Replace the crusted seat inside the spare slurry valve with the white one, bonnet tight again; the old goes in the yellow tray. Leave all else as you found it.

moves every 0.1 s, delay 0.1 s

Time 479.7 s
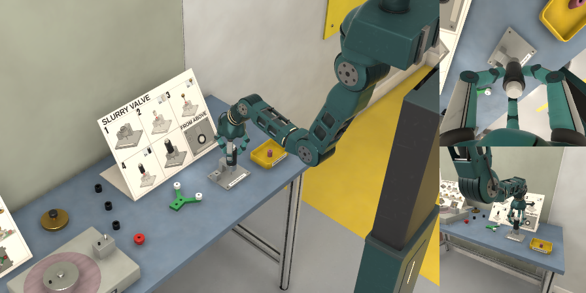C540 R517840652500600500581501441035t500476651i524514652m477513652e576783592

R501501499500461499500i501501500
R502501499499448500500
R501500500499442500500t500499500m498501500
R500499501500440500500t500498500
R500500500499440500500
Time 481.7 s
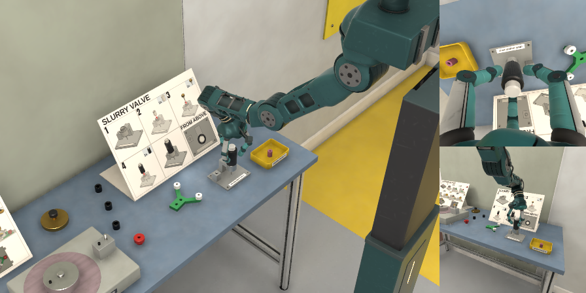C540 R517840652500600499402499479043t500470652i526515652m474515653e549764610

R500500500501440500500
R500500500501440501500
R500500499501441501500
R500500499500441501500
R500500500500440501500
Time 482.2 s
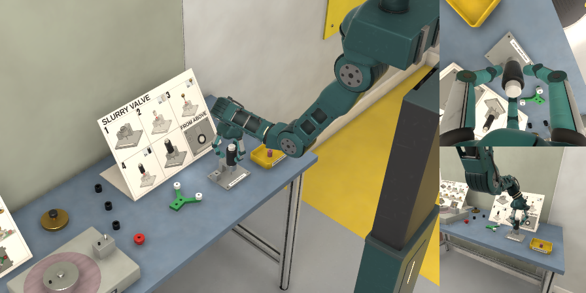C540 R517840651500600499469499405043t500470652i526515652m474515653e562778596

R500500500501440501500t500501500i499500500m502499500
R500500500501449501500t500504500i496498500m504497500
R500500501501460501500t500504500
R500500501500476501500t500504500i496498500m505497500
Rt500504500i496498500m505497500
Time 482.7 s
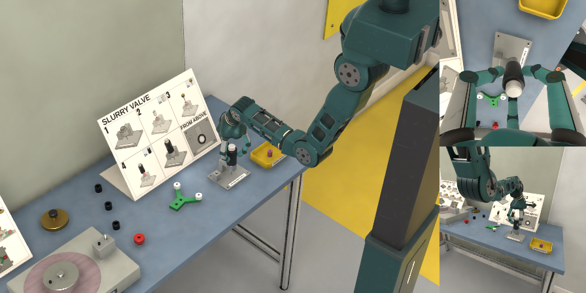C540 R517840652500600500554500416036t500474652i523514652m478513653e574782591

Rt500504500i501500500m500500499
Rt500502499i496498498m505497498
Rt500514494i480489490m521488489
R500501500500510500500t500525487i467481479m533481478
R500500501500523500500t500530483i463479473m538478471
R500500501500539500500t500529483
